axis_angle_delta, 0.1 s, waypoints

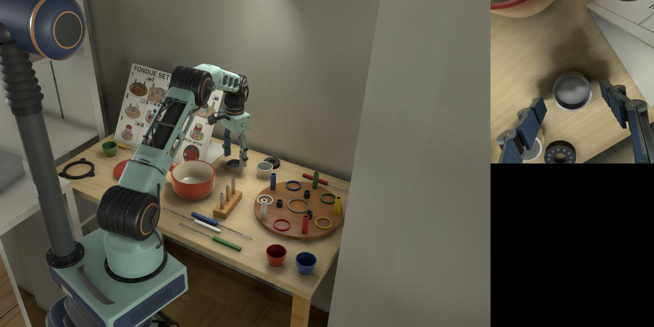R 622 253 51, 1 0 -100, 17 99 0, 82. Base. Camera -413 -771 997, 61 57 -56, 69 -72 1

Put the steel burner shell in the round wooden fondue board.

position: 0.0 0.0 -1.6; rotation: -0.81 -0.51 0.29 0.2
